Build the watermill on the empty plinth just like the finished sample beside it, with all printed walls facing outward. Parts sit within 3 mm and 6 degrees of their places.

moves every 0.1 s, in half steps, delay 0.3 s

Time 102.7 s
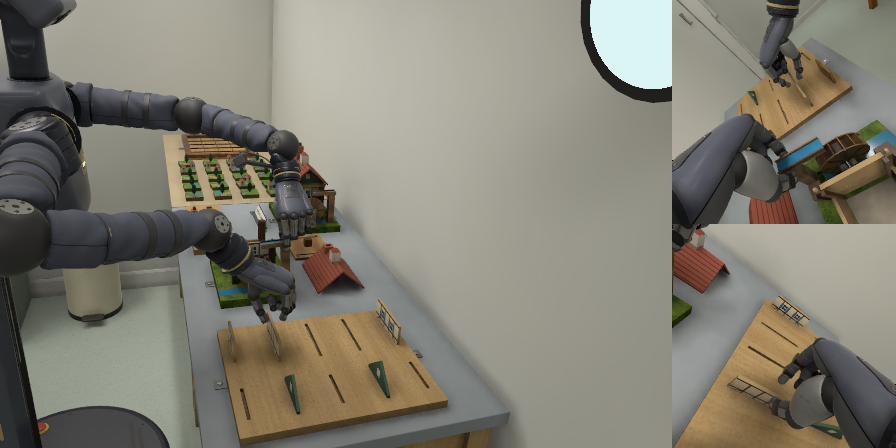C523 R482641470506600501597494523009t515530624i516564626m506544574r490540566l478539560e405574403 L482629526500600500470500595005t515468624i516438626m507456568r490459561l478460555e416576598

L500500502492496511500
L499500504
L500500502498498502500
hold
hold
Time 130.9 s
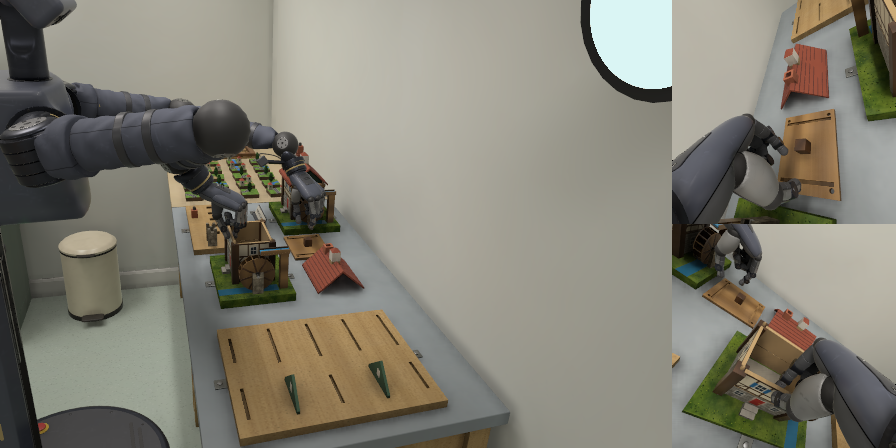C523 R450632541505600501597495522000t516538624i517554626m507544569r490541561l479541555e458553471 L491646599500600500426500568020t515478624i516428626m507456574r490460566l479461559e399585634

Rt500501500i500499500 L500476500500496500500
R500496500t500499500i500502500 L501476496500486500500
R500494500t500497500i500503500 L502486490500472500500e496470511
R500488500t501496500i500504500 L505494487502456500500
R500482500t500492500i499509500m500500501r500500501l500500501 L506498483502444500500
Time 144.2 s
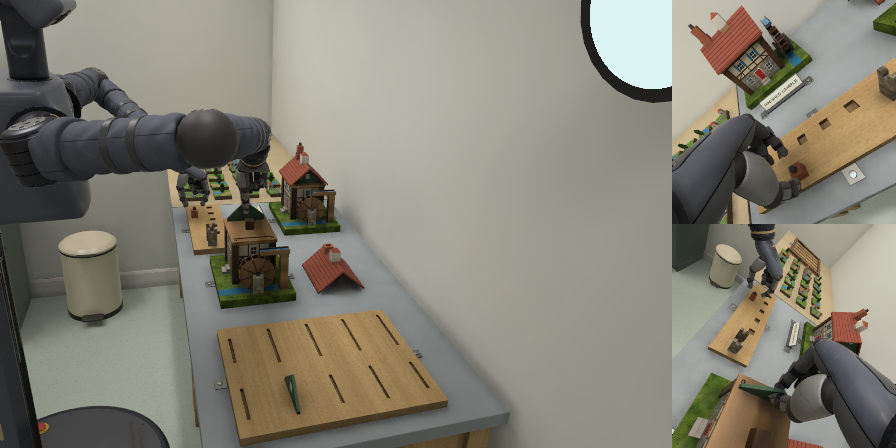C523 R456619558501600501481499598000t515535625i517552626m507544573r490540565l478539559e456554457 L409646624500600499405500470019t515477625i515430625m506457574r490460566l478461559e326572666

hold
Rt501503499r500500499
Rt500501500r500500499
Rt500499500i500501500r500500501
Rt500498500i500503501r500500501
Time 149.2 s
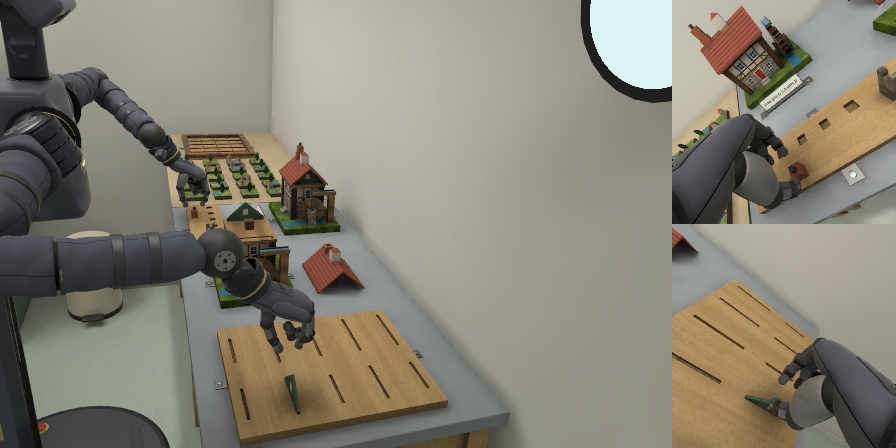C523 R492637437505600502596495527009t515529624i515563625m506544575r490540566l479539560e392583400 L409646623500600500405500470019t515477625i515430625m506457574r490460566l478461559e326572666

R500510502500500500500
hold
R500500500
hold
R500502500t500503500i500498500
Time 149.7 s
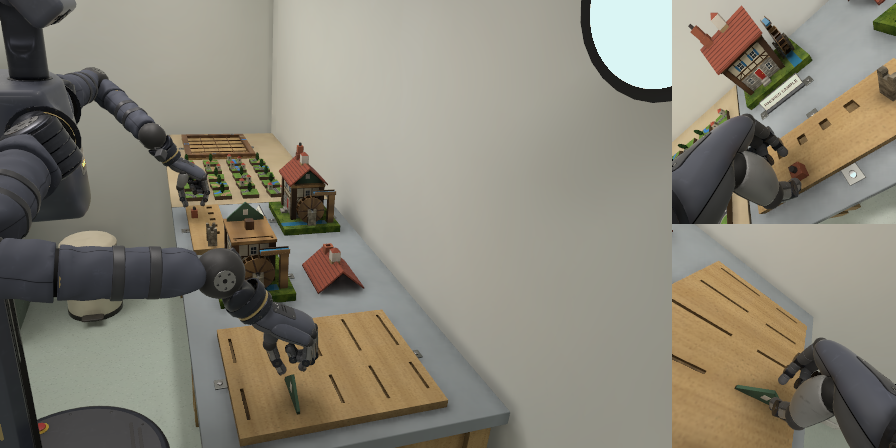C523 R493642434506600502597494522009t515529624i515563625m506544575r490540566l479539560e393582400 L409646623500600500405500470019t515477625i515430625m506457574r490460566l478461559e326572666

R500514500t500504500i500497500
R500528500t500504500e512486500
R500528500t500504500i500497500e514482501
R500522502t500504500i500497500e510484500
R500512502i500497500
Rt500504500i500496500
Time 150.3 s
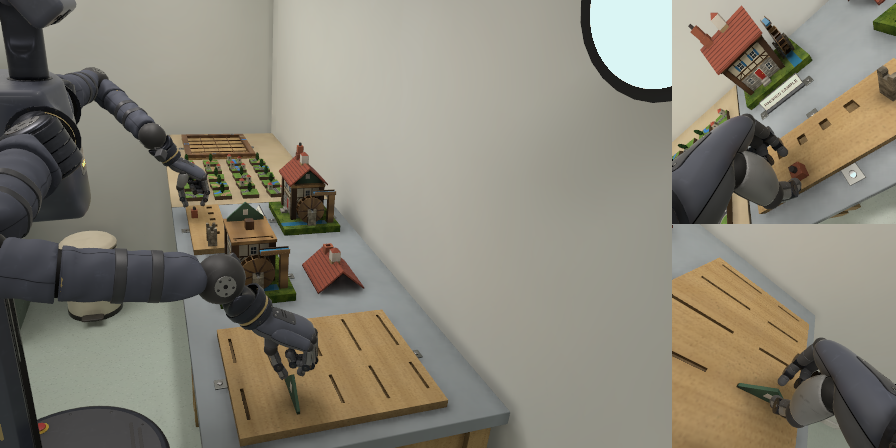C523 R493646434505600501597494522004t515533624i516561625m506544575r490540566l479539560e394580400 L409646623500600500405500470019t515477625i515430625m506457574r490460566l478461559e326572666

Rt500504500i500496500
Ri500496500
Rt500501500i500498500
Ri500499500m500500499r500500499l500500499
R500492500
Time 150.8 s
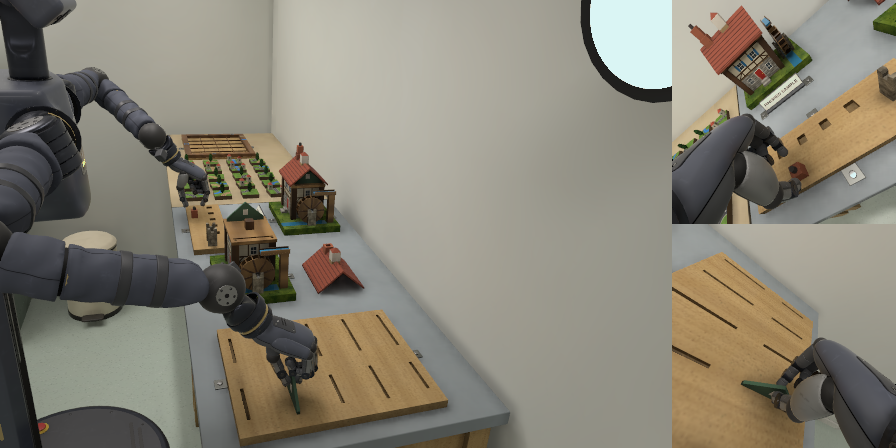C523 R493648435506600502597494522000t515538624i516556625m506544575r490540566l479539560e395579400 L409646623500600500405500470019t515477625i515430625m506457574r490460566l478461559e326572666

R500482500m500500498
R498472500t500502499i500498499r500501499l500500499
R497466504500498500500
R494460521500490500500
R489456543500480500500
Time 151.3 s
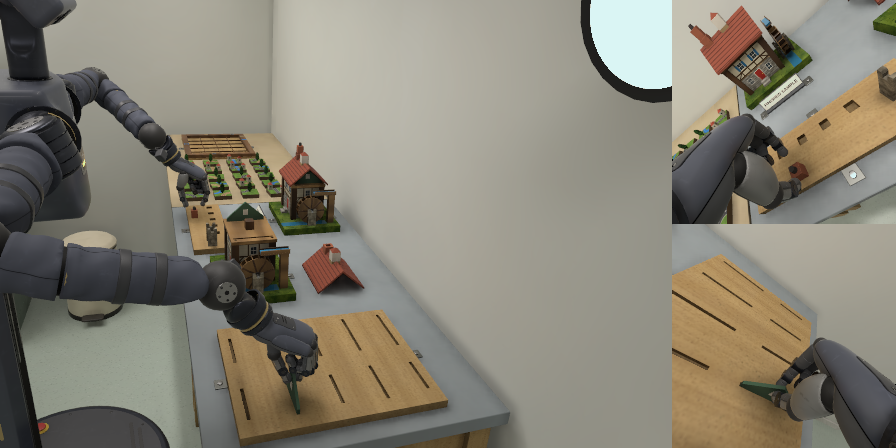C523 R493645435506600502597494522000t515538624i516556626m506544573r490540565l479539559e394579400 L409646623500600500405500470019t515477625i515430625m506457574r490460566l478461559e326572666

R480452569500468502500
R473448593500458502500
R468446608500450500500
R466446616500446500500
R466448620502444500500
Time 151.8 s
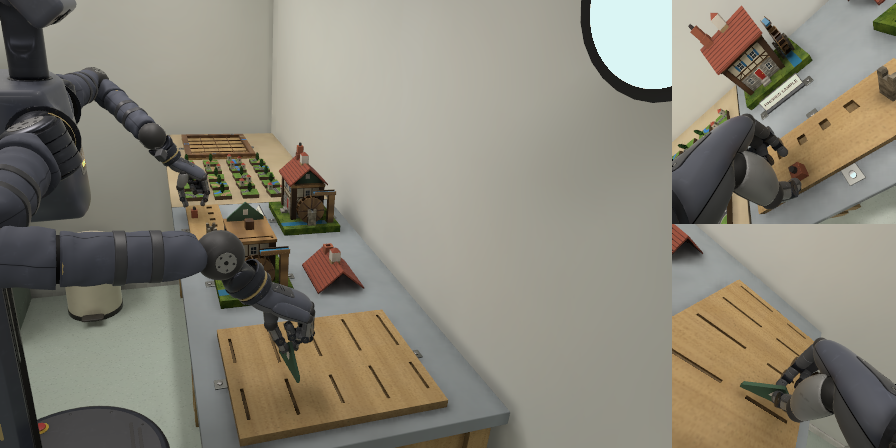C523 R489633446505600502591495540000t515538624i516556625m506544573r490541565l479539558e395578400 L409646623500600500405500470019t515477625i515430625m506457574r490460566l478461559e326572666

R466450620502444500500
R466452620500444500500
R466454620500444500500
R466460618502446502500
R466466618502446502500e584460550
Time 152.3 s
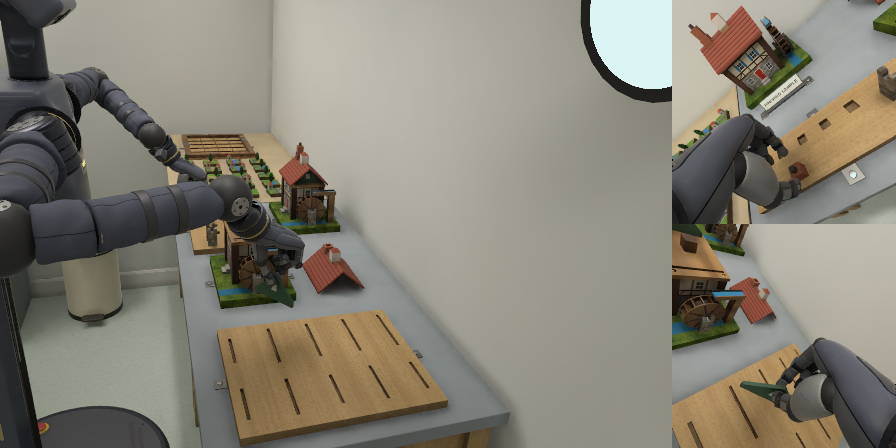C523 R480619479504600504559495581000t515538624i516556625m506544573r490541565l479539558e409572404 L409646623500600500405500470019t515477625i515430625m506457574r490460566l478461559e326572666

R466476618502446500500e586456558
R468482616502446500500e586458568
R468494608502450500500e581468575
R472506596502456500500e569478573
R479518571500466500500e551490559
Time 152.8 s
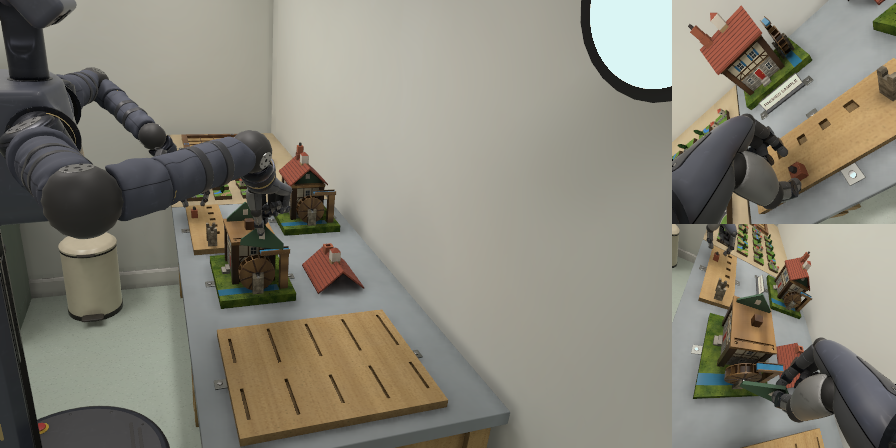C523 R470610511501600505510495599000t515538624i516556625m506544573r490541565l479539558e432561419 L409646623500600500405500470019t515477625i515430625m506457574r490460566l478461559e326572666

R485526546500478500500e534500544
R491524523502490500500
R497520505
R500510498
R500504498
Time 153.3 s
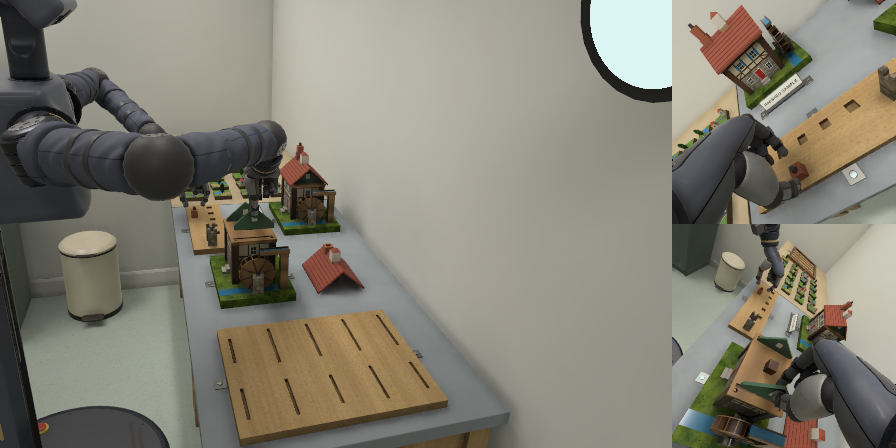C523 R464613532499600505477495597000t515538624i516556625m506544573r490541565l479539558e445559434 L409646624500600499405500470019t515477625i515430625m506457574r490460566l478461559e326572666

hold
hold
R500506498502500498500
R500510498506502499500
R500510498
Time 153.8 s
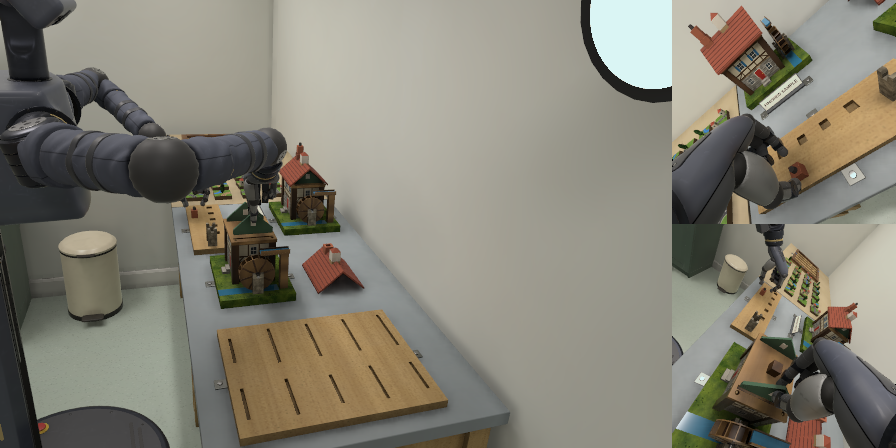C523 R464615532498600506477494597000t515538624i516556625m506544573r490541565l479539558e445560433 L409646623500600500405500470019t515477625i515430625m506457574r490460566l478461559e326572666

R500508500
R500508500
R500508500
R500508500
R500506500
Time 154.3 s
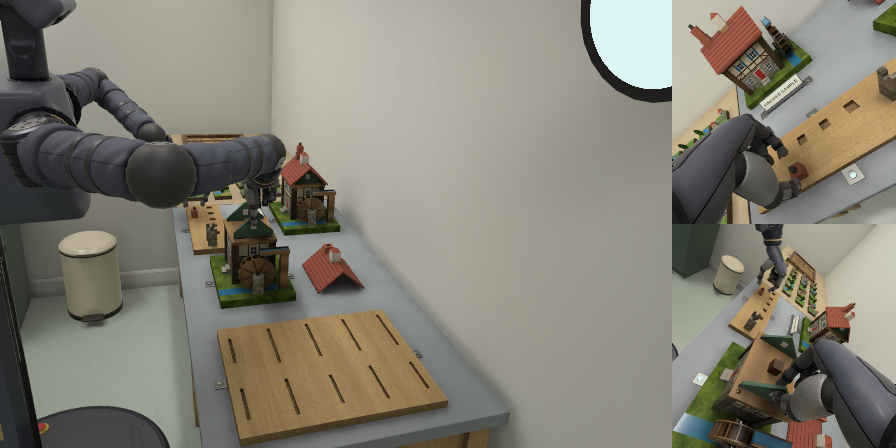C523 R464618532499600508478491597000t515538624i516556625m506544573r490541565l479539558e445561432 L409646623500600500405500470019t515477625i515430625m506457574r490460566l478461559e326572666

hold
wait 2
Rt500501500i500499500
Rt500499500i500501500
Rt500498500i500502500
Rt500496500i500504500
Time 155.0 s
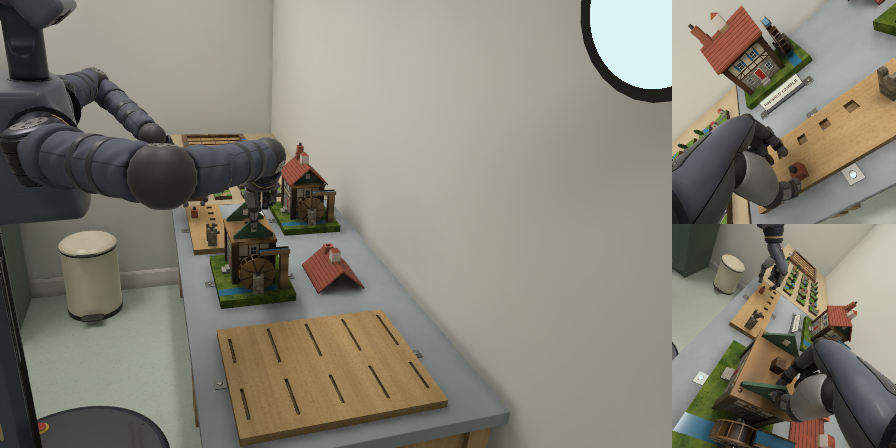C523 R464619532499600508478492597000t515538624i516556626m506544573r490541565l479539558e445562432 L409646623500600500405500470019t515477625i515430625m506457574r490460566l478461559e326572666

Rt500495500i499505500
Rt500494500i499506500m500500501r500500501l500500501
Ri499505500
hold
hold
hold
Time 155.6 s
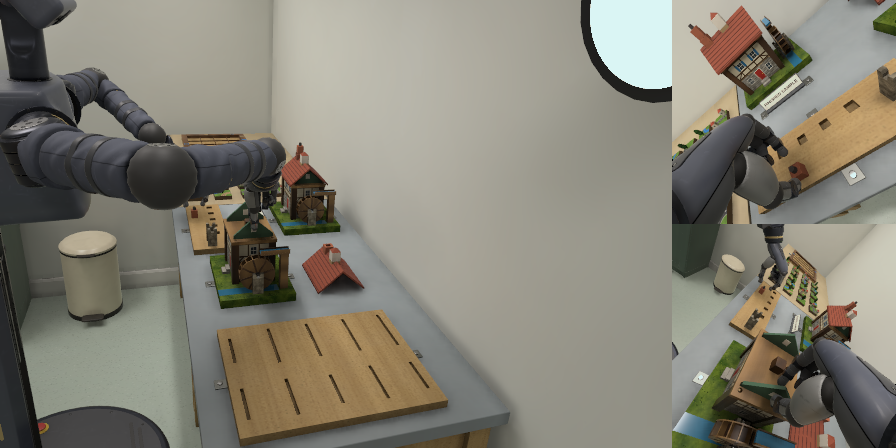C523 R464619532499600508478492597007t515531624i515562625m506544574r490541565l478539559e445562432 L409646623500600500405500470019t515477625i515430625m506457574r490460566l478461559e326572666

Rm500499501
hold
hold
hold
hold
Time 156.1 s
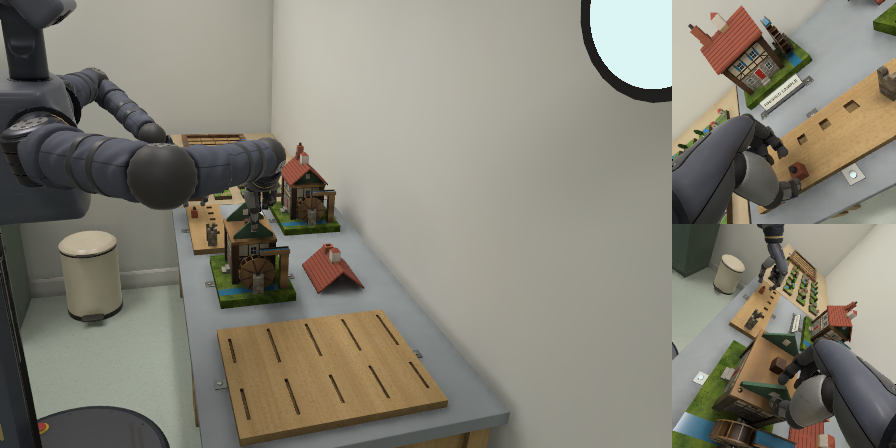C523 R464619532499600508478492597008t515530624i515563625m506544575r490541565l478539559e445562432 L409646623500600500405500470019t515477625i515430625m506457574r490460566l478461559e326572666

hold
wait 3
R500498500t501497500i500503500
R500492500t501491500i500509500
R500478500t500491500
R498468500
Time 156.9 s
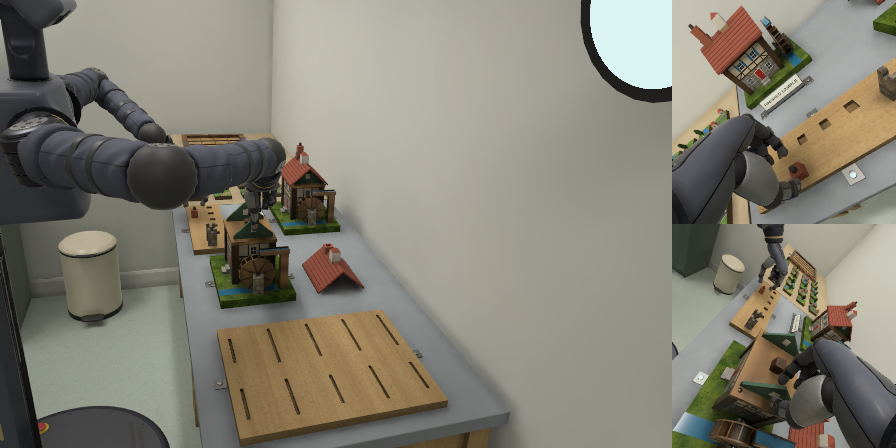C523 R464619532499600508478492597008t515530624i515563625m506543575r490541565l478539559e445562432 L409646623500600500405500470019t515477625i515430625m506457574r490460566l478461559e326572666

R498460500
R502460500500502500500e496478499
R513470505500512500500e498478502
R529482510498524500500
R546496515498542500500
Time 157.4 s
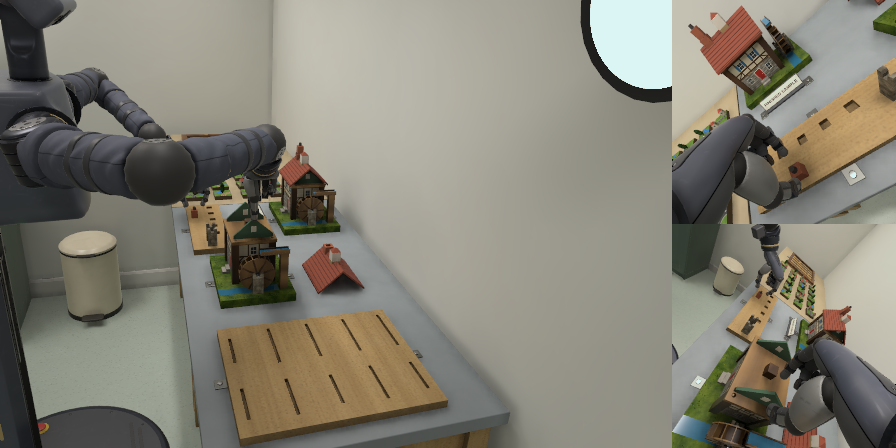C523 R464610532499600508479492597021t515521624i515572625m506543575r490541565l478539559e444558432 L409646623500600500405500470019t515477625i515430625m506457574r490460566l478461559e326572666

R561508520498556500500
R571520522496564499500
R576528526496570499500e520464545
R580536528498572500500
R580542528498572502500
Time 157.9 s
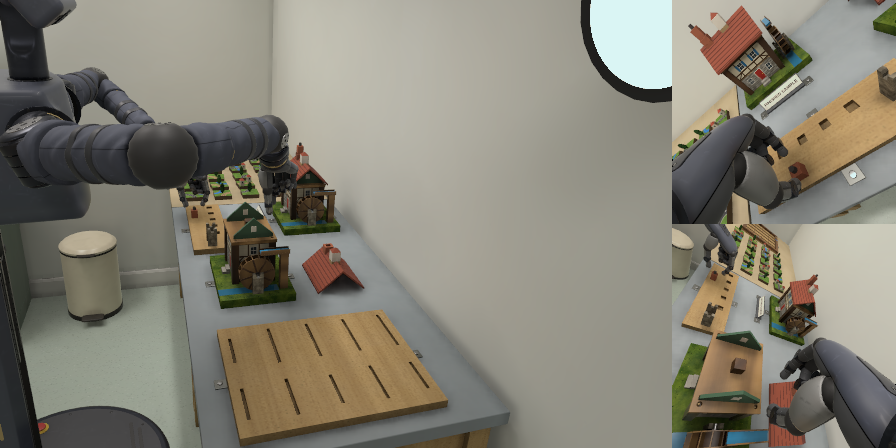C523 R478610536502600506521494598022t515521624i515572625m506543575r490541565l478539559e446553436 L409646623500600500405500470019t515477625i515430625m506457574r490460566l478461559e326572666

R580548526496572501500
R578550526496572499500
R573550525498568500500e531510588
R565548521498560500500
R550544516498544500500
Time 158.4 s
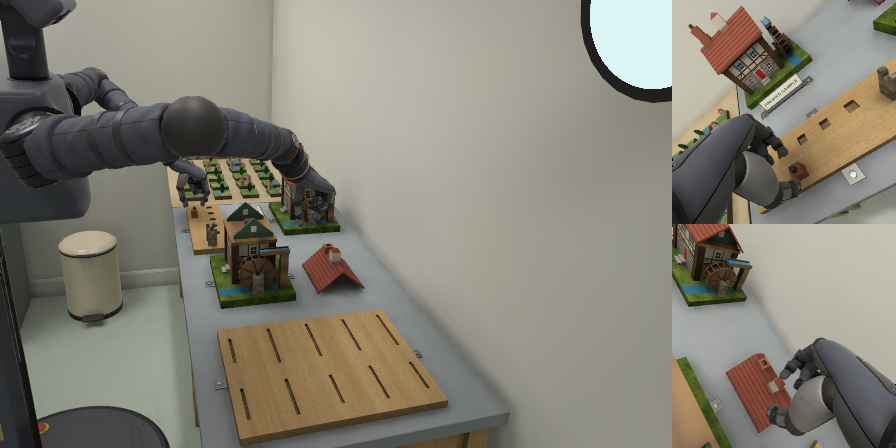C523 R499622544502600501578498563022t515521624i515572625m506543575r490541565l478539559e454549455 L409646623500600500405500470019t515477625i515430625m506457574r490460566l478461559e326572666

R533540511500530500500
R516532503500516500500
R504522501
R500510500
R498504500
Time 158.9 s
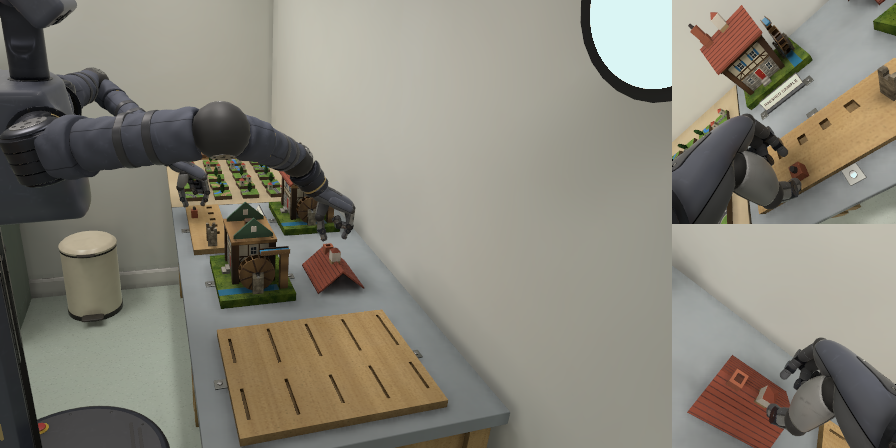C523 R511633548501600500595499531022t515521624i515572625m506543575r490541565l478539559e459555470 L409646624500600500405500470019t515477625i515430625m506457574r490460566l478461559e326572666

hold
hold
R500518500t500504500i499496500
R500534500t500505500
R500536502i500495500e504516511
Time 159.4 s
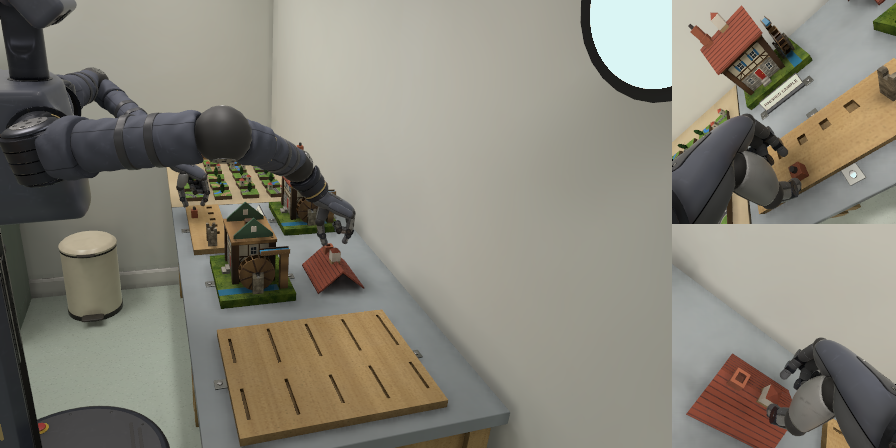C523 R511635548501600500595499531022t515521624i515572625m506543575r490541565l478539559e459555471 L409646623500600500405500470019t515477625i515430625m506457574r490460566l478461559e326572666

R500530500t500504500i500495500e502510509
R500516500t500503500i500495500
Rt500503500i500495500
Rt500503500i501494500
Rt500504500i501494500
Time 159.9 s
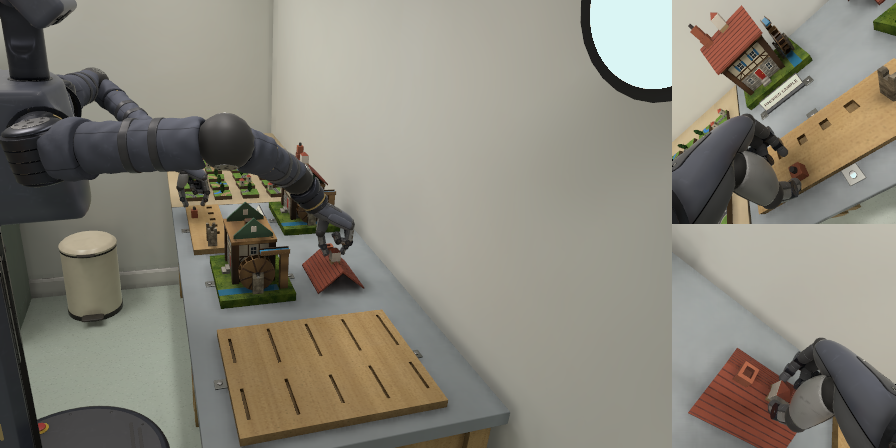C523 R511643548501600500595499531012t515527624i515566626m506543575r490541565l478539559e460559473 L409646624500600500405500470019t515477625i515430625m506457574r490460566l478461559e326572666

Rt499500500i500498499
Rt500504499i500495498m500500499
R500492498t501509498i501491497m500500497r500500497l501500497
R500480498i501492498
R500464500t501510498i501492498m500500497r500500497
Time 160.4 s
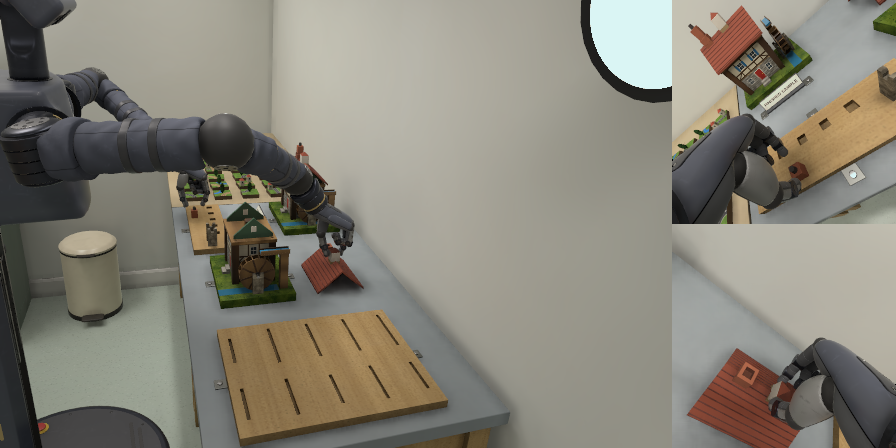C523 R511643548501600500595499531010t515528624i515562625m506543575r490541565l478539559e460559473 L409646623500600500405500470019t515477625i515430625m506457574r490460566l478461559e326572666

R498448500m500500497r500500497l501501498
R498430500m500500497l501501498e492462490
R496416501m500500497r500500497l500501498e488454487
R482406498e485450483
R462400496m500500497r500501497l500500498e480446476 L498500500
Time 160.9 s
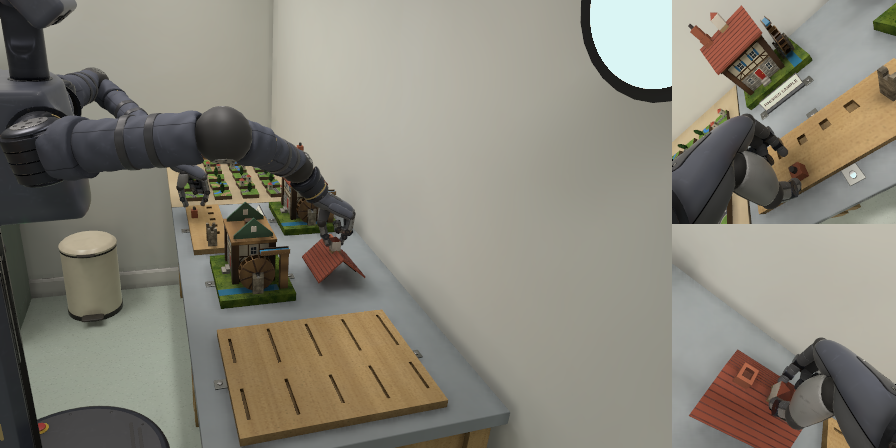C523 R511631548501600500595499531008t515529624i515562626m506544570r490541561l479540555e458553470 L409646623500600500405500470019t515477625i515430625m506457574r490460566l478461559e326572666

R440396494e476446469
R418396494m500500497r500501498l500501498e470442465
R404400491500502502500e466442467
R398410492m500500497r499501498l500501499e465448471
R396440491500500502500e470460476
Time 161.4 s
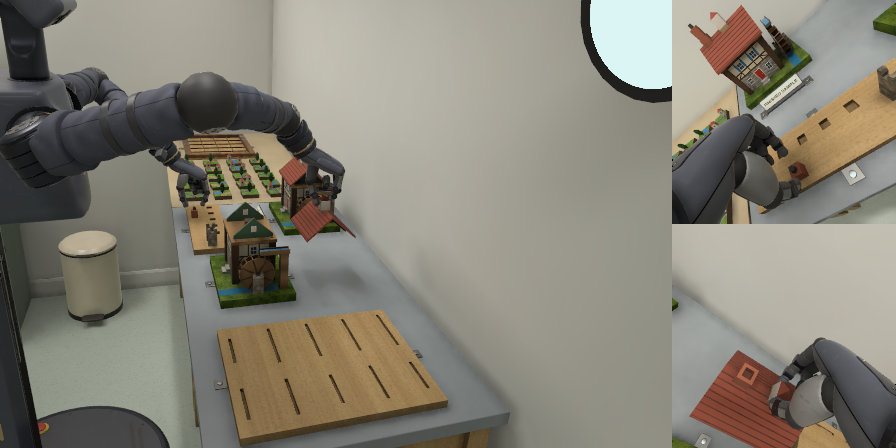C523 R498604547502600500595498531008t515529624i515562626m506544566r490541558l479540552e452538463 L408646623500600499405500470019t515477625i515430625m506457574r490460566l478461559e326572666

R396470491e477470481
R404502491m500501499r500501499e486480491
R416526493e494490499
R436548495499500504500e504502509
R458560498e512512513
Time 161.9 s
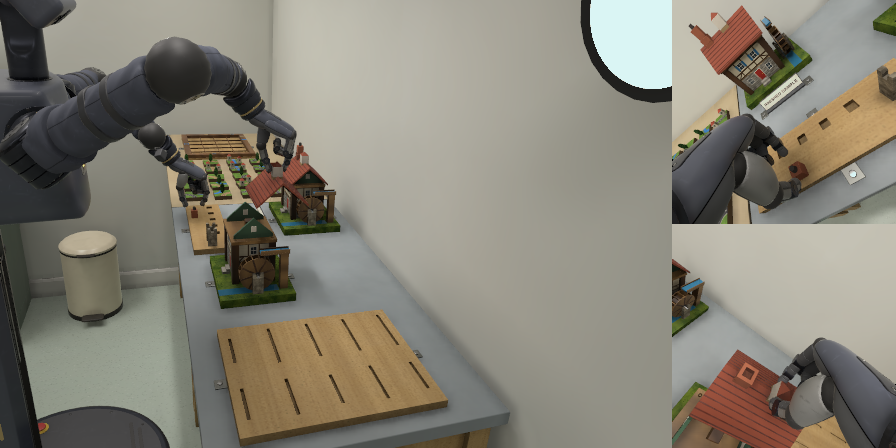C523 R470590544502600500595499530009t515529624i515562626m506544563r490542556l478541551e445528456 L408646623500600500405500470019t515477625i515430625m506457574r490460566l478461559e326572666

R480564500e517520516
R494558501e517522516
R500542500e514518511
R500526500e509512506
R498512500
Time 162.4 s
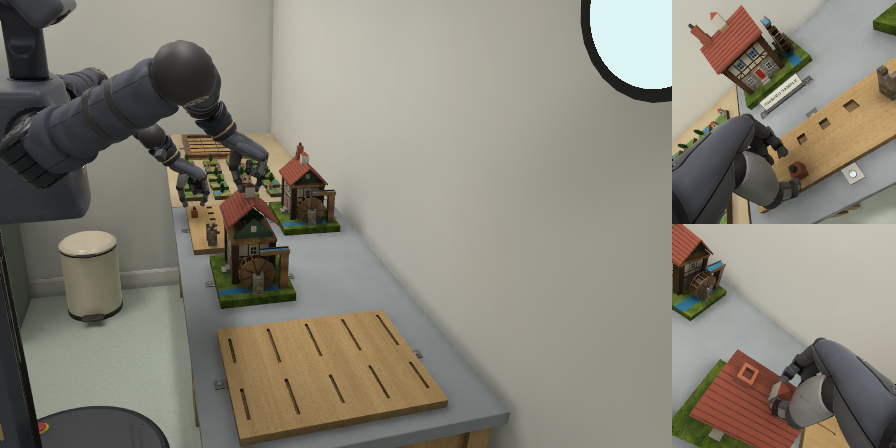C523 R460606543500600500595500530009t515529624i515562626m506545563r490543556l478541551e448531460 L408646623500600500405500470019t515477625i515430625m506457574r490460566l478461559e326572666

hold
hold
hold
R504498499504500499500 L500514502502498500500t500494500i500504500
R504498499508500500500 L500526502
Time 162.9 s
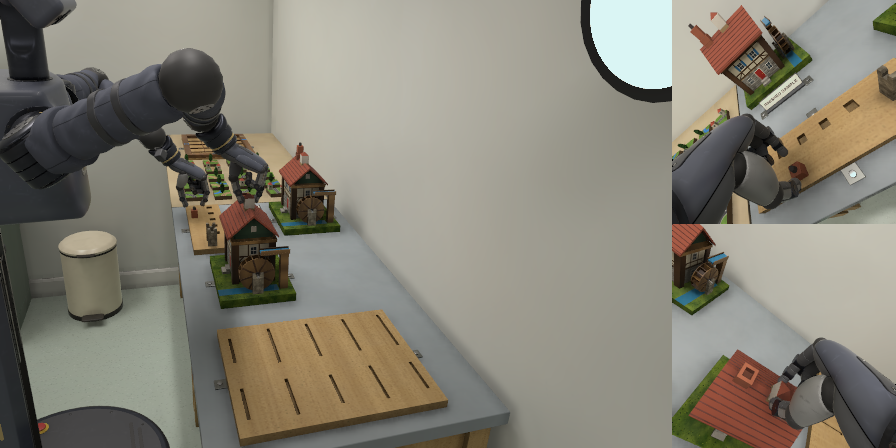C523 R460609543500600500595500530009t515529624i515562626m506545563r490543556l478541551e449533461 L408646623500600500405500470019t515477625i515430625m506457574r490460566l478461559e326572666

R502502500 L500528500t500494500i500505500
R502504500 L500522500t500495500i500505500
R500506500 L498514500t499495500i500505500
R500508500 Lt499495500i500505500
R500508500 Lt500495500i501505500
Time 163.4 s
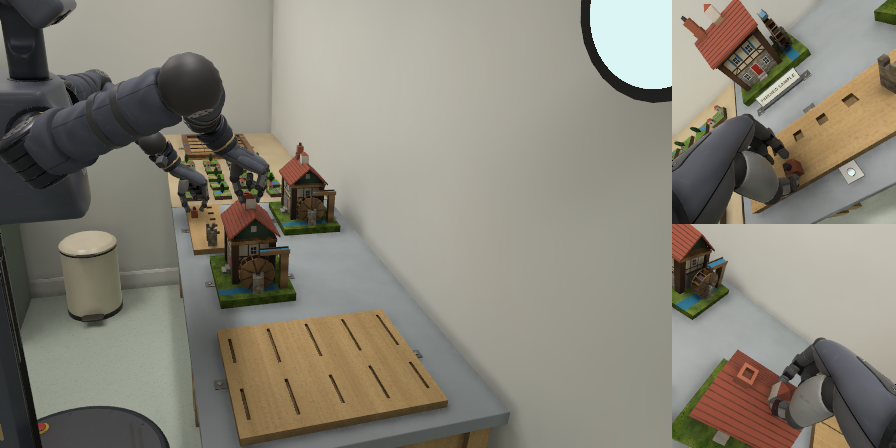C523 R461610544500600503595499530009t515529624i515562626m506545563r490543556l478541551e449534459 L408651624500600500405500469010t515470625i515435625m506457574r490460566l478461559e328574667

R500506500 Lt500497499i500502499
R500504500 Lt501493498i501506498m500500498r500500499l500500499
Lt501491497i501509497m500500497r500500497l501500497
hold
Lt501491497m500500497r500500497
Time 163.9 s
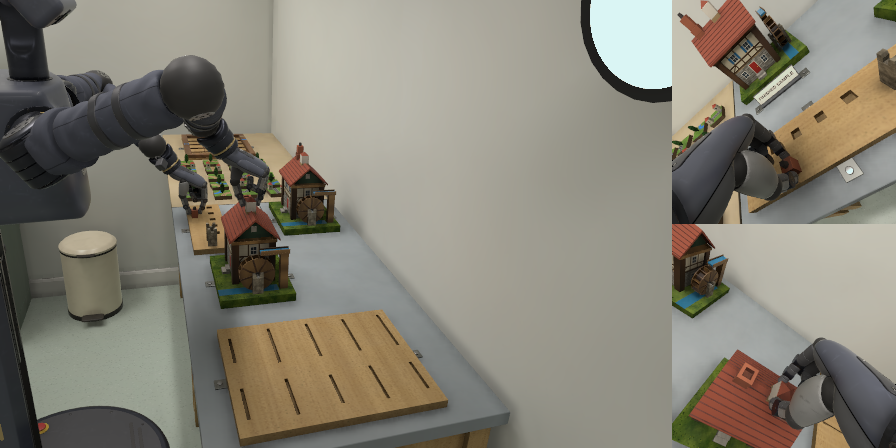C523 R461611544500600503595499530009t515529624i515562626m506545563r490543556l478541551e450535459 L408652624500600500405500469005t515467625i515438625m506456574r490460566l478461559e328574667

Lm500500497r500500497l501500498
Lm500500497l500500498
Lm500500497r500500497l500500498
Lm500500497r499500497l500500498
hold
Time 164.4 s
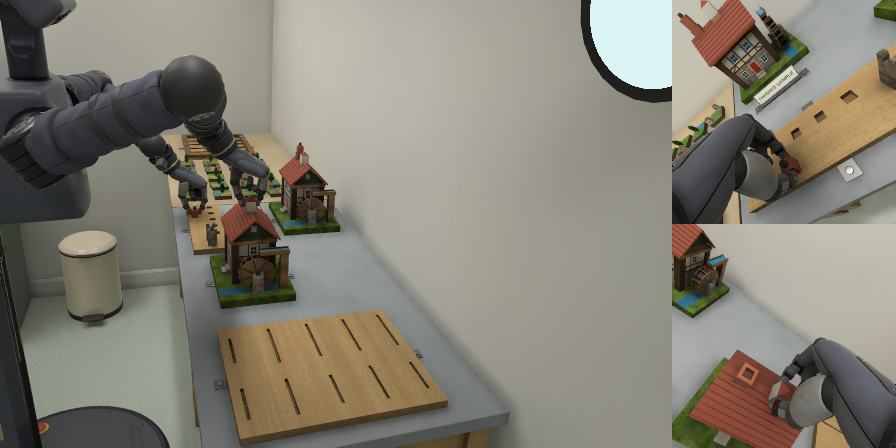C523 R461611544500600503595499530009t515529624i515562626m506545563r490543556l478541551e450535459 L408652624500600500405500469005t515467624i515438625m506456569r491460561l479461555e328574667

Lm500500497r500499498l500499498
hold
hold
Lm500499498r499499499l500499499
hold
hold
Lr500499499l500499499
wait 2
